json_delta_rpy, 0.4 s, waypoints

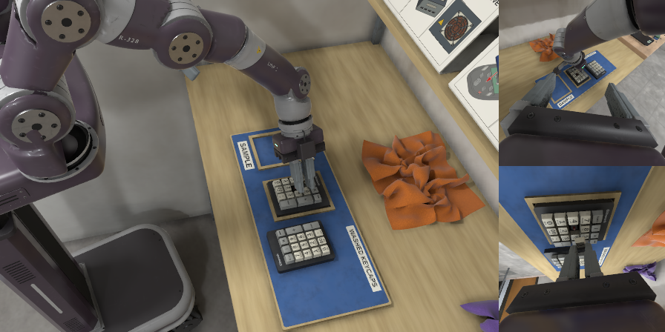R 481 -317 927, -5 -47 -88, 99 -11 1, 15. L 368 -109 1161, 41 -74 -53, -87 -49 1, 94. Base. Camera 126 -725 1678, 29 54 -79, 88 -47 0

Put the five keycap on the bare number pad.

{"right": {"position": {"x": -4.9, "y": 16.2, "z": -8.0}, "rotation": {"roll": 0.0, "pitch": 0.3, "yaw": -8.2}, "grip": 0.12}, "left": {"position": {"x": 0.2, "y": -0.4, "z": -0.4}, "rotation": {"roll": 0.0, "pitch": 0.0, "yaw": -0.1}}, "base": {"forward": 0.3, "left": -0.4, "turn_left": 0.0}}
